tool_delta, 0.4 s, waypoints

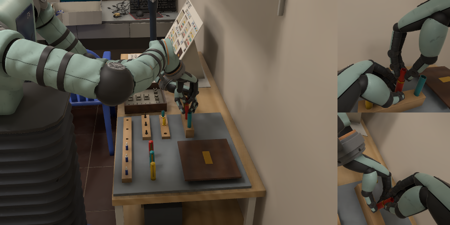R 55 553 1083, -1 100 -1, 87 1 49, 1, tips 12 33 104, 20 49 105, 5 45 104. L 57 594 1088, 7 57 -82, -100 0 -9, 7, tips 13 -29 104, 20 -49 104, 5 -49 105. Base. Camera 661, 0 48 88, 100 0 0

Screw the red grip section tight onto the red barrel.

R500502499499501598499t503508497i499494498m500497499 L500500500500500500493t501490497i499503499m500505498 B500500500
